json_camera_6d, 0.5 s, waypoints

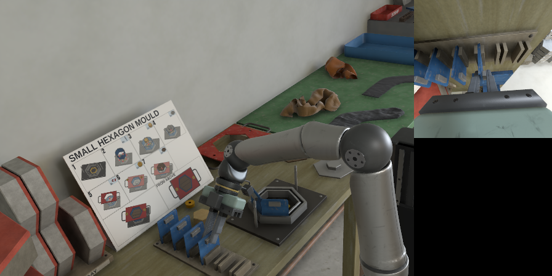R 7 254 1207, -34 94 -5, 75 23 -62, 14. Base. Camera 1660, -11 -88 -46
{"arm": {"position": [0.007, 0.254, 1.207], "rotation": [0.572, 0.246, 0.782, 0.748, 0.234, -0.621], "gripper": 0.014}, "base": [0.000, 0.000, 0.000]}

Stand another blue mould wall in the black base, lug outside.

{"arm": {"position": [0.003, 0.194, 1.184], "rotation": [0.589, 0.248, 0.769, 0.730, 0.244, -0.638], "gripper": 0.000}, "base": [0.000, 0.000, 0.000]}
